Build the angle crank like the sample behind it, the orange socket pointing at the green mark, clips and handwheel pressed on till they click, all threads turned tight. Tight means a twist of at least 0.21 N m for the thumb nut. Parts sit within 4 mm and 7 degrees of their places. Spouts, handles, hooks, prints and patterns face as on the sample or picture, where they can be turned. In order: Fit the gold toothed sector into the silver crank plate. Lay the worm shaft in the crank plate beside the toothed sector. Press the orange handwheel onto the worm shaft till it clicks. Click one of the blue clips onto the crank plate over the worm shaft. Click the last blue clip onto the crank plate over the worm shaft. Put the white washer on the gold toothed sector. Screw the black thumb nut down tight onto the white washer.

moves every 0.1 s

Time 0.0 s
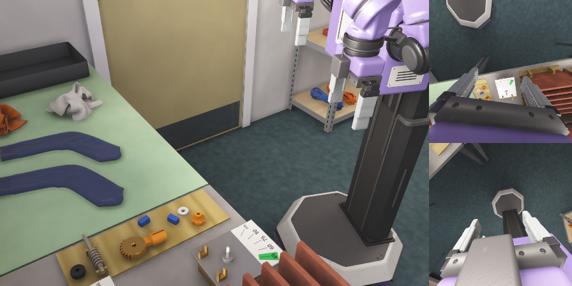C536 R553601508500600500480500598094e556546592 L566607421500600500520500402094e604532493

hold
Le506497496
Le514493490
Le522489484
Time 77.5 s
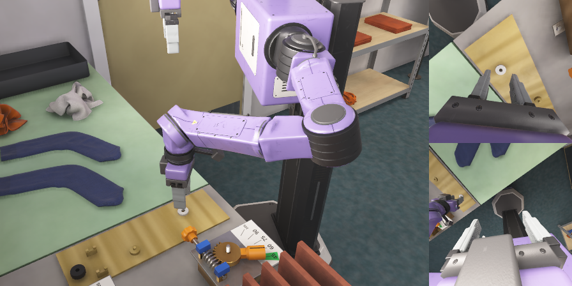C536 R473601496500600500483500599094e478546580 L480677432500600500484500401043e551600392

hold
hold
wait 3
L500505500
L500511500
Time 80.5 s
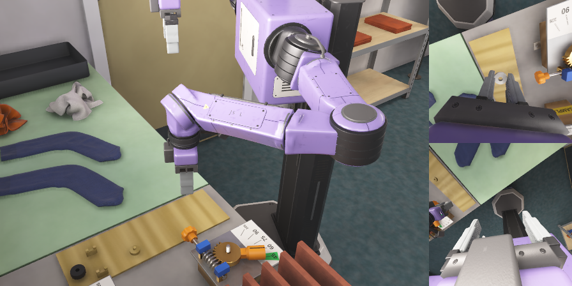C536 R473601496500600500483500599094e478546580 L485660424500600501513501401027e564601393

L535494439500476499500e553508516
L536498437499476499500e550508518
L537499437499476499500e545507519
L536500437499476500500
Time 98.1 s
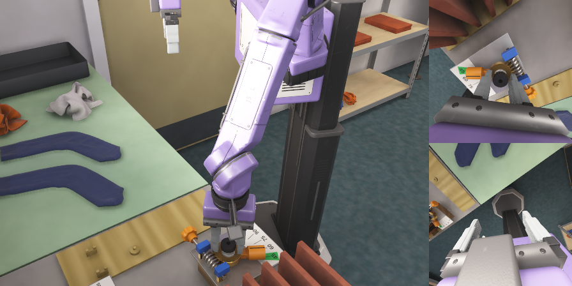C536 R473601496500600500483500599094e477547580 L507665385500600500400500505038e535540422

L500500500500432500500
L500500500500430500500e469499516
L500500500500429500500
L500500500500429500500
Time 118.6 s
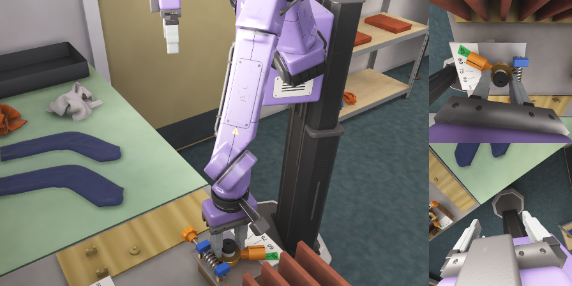C536 R473601496500600500483500599094e477547580 L507666385501600500408500461040e526540426

hold
hold
hold
L500493500
L500484500
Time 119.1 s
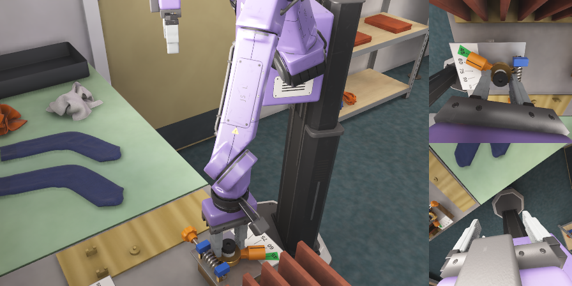C536 R473601496500600500483500599094e477547580 L507665384500600500408500461040e527540426

L497468499500497500500
L492454499500493500520
L486446497500486500500e499482536
L481445495500482500500e487486539
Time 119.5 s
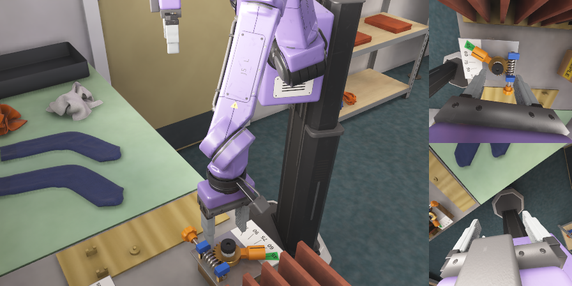C536 R473601496500600500483500599094e477547580 L505651384500600500411500454060e529535434

L481455495500482500500e483492533
L483467496500486500500
L490482498501491500500
L495491499
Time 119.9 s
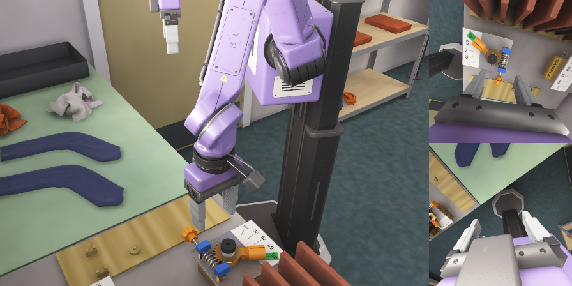C536 R473601496500600500483500599094e477547580 L500641383500600500419500441060e524533443

hold
hold
hold
hold
hold
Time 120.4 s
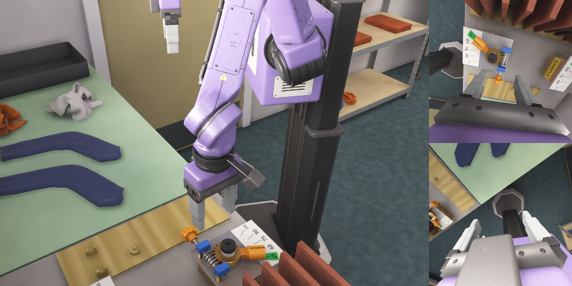C536 R473601496500600500483500599094e477547580 L499641383500600500420500440060e524533443

hold
hold
hold
hold
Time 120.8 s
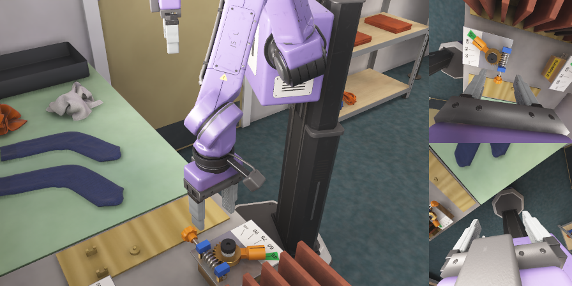C536 R473601496500600500483500599094e477547580 L499641383500600500420500440060e524533443

hold
hold
hold
hold
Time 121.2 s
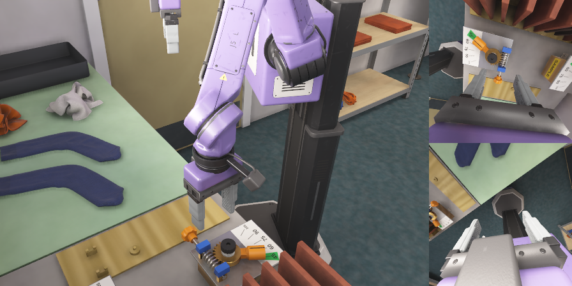C536 R473601496500600500483500599094e477547580 L499641383500600500420500440060e524533443

done
